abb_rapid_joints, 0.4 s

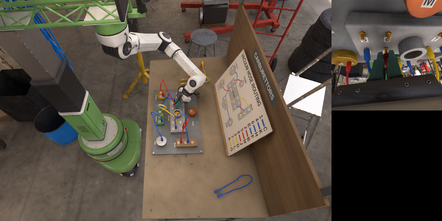R joints -59 62 116 94 -87 -87 123, 595 -23 82, -53 -14 -83, 26 -97 0, 12. Torso joints 562. Base. Camera 591 -746 1125, -5 55 -84, 100 0 -7
MoveAbsJ [-59.3,61.8,116.1,94.5,-87.1,-86.8,123.3], vmax, fine, tool0;
g_MoveTo 12.1;
Set_torso [562.2];
Set_base [0.0,0.0,0.0];

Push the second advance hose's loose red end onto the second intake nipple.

MoveAbsJ [-59.4,61.2,116.7,93.9,-85.8,-85.8,123.5], vmax, fine, tool0;
g_MoveTo 0.0;
Set_base [0.0,0.1,0.0];
